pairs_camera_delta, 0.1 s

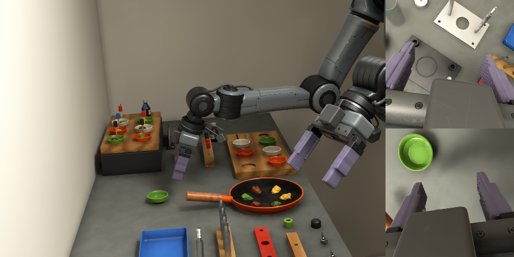R -39 117 1640, -29 91 31, 3 -31 95, 73. L 216 75 1047, -58 81 -8, -44 -24 86, 94. Base. Camera 673, -7 -95 -30

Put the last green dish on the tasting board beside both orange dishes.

R: position x=-31 y=+13 z=-30 rotation rx=-0.5 ry=-1.3 rz=-0.7 | L: position x=+0 y=+0 z=+0 rotation rx=+0.1 ry=+0.0 rz=+0.0 | base forward=+0 left=+0 turn_left=+0.0
